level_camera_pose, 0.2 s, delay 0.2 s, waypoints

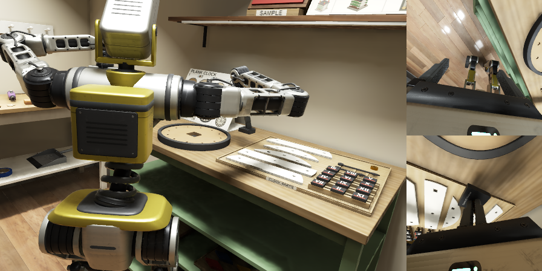R 211 290 1159, 28 96 0, -1 0 100, 6. L -359 216 1107, 0 100 0, 100 0 0, 110. Base. Camera 388, 2 29 96, 100 -8 0
R553573540528596500499500600006 L410554527500600500600500500110 B500500500

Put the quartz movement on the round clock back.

R528573547527596502494500600000
